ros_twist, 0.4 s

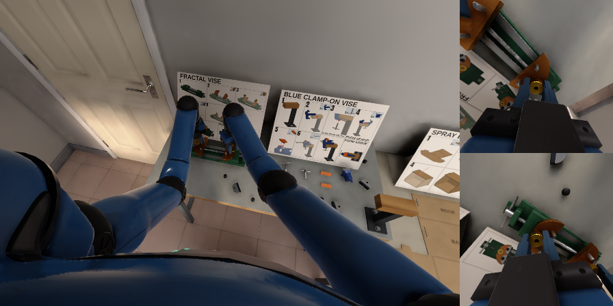R 584 115 980, 0 0 -100, -70 71 0, 27. L 584 284 980, 0 0 -100, -61 79 0, 27. Base. Camera 98 16 1716, 53 12 -84, 22 -97 0

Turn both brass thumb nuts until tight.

right_twist: {linear: {x: 0.000, y: 0.000, z: 0.000}, angular: {x: 0.00, y: 0.00, z: 0.00}}
right_gripper: {position: 0.042}
left_twist: {linear: {x: 0.000, y: 0.000, z: 0.000}, angular: {x: 0.00, y: 0.00, z: 0.00}}
left_gripper: {position: 0.042}
cmd_vel: {linear: {x: 0.000, y: 0.000}, angular: {z: 0.000}}
